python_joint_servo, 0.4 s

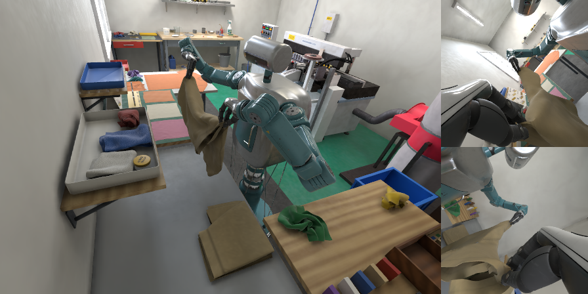R joints 55 70 -6 110 135 -81 -52, 372 -265 483, 34 46 -82, -11 89 45, 0, tips 15 36 125, 21 50 126, 4 51 126. L joints 72 69 -25 110 133 -78 -39, 375 232 483, 19 -42 -89, -3 90 -44, 0, tips 16 -34 125, 22 -49 125, 4 -48 126. Torso joints 346. Base. Camera 667 834 860, -35 -73 -59, -92 38 7
right.servo_j([0.967, 1.218, -0.107, 1.922, 2.349, -1.410, -0.914])
right.gripper.move(0.000)
right.move_thumb(0.015, 0.036, 0.125)
right.move_index(0.021, 0.050, 0.126)
right.move_middle(0.004, 0.051, 0.126)
left.servo_j([1.261, 1.198, -0.443, 1.922, 2.326, -1.368, -0.677])
left.gripper.move(0.000)
left.move_thumb(0.016, -0.034, 0.125)
left.move_index(0.022, -0.049, 0.125)
left.move_middle(0.004, -0.048, 0.126)
torso.move(0.346)
base.move(0.000, 0.000, 0.000)

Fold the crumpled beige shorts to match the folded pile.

right.servo_j([0.995, 1.143, -0.177, 1.824, 2.277, -1.448, -0.985])
right.move_thumb(0.019, 0.072, 0.108)
right.move_index(0.019, 0.026, 0.113)
right.move_middle(0.005, 0.038, 0.119)
left.servo_j([1.251, 1.116, -0.490, 1.848, 2.248, -1.372, -0.730])
left.move_thumb(0.019, -0.071, 0.108)
left.move_index(0.018, -0.026, 0.114)
left.move_middle(0.005, -0.035, 0.119)
